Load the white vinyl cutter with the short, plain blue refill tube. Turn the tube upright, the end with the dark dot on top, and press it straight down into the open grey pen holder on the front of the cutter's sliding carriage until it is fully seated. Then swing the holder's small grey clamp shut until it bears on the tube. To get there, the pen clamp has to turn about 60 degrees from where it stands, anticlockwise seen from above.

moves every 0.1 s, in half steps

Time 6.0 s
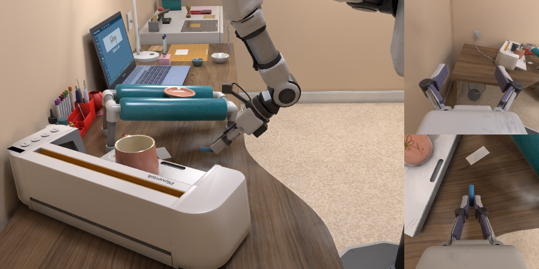C526 R508621486429570504520514597010e517510480 L605567320400507500500490600096e702499336

R492450482435538489500
R490458481429540486500
R489464479426540483500
R488468476424540483500
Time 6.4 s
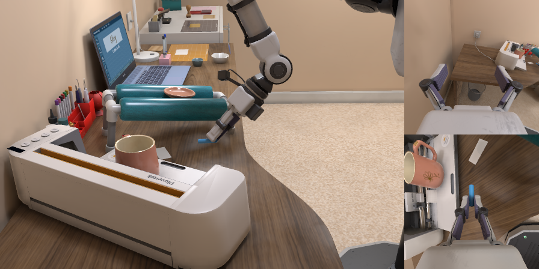C526 R506612482435575488547552571010e514499502 L605567320400507500500490600096e702499336

R488470474426538483500
R485470469424538481500
R484468465423536476500
R481468460424532474500
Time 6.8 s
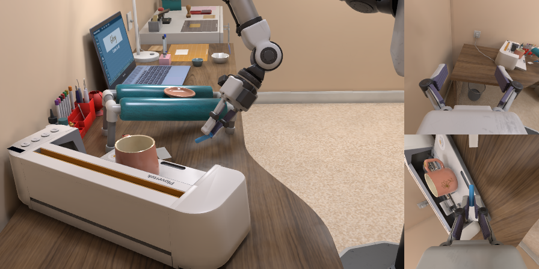C526 R503606476439572467568569523010e514498524 L605567320400507500500490600096e702499336

R480466456423530472500
R477466453425526470500
R475462446426520467500
R470458439429514461500
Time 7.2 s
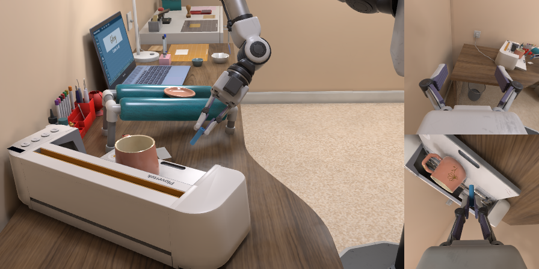C526 R498599466444560444581553475010e516500537 L605567320400507500499490600096e702499336

R468462432440504460500
R467468428455496459500
R466478423475490463500
R465488421491486465500
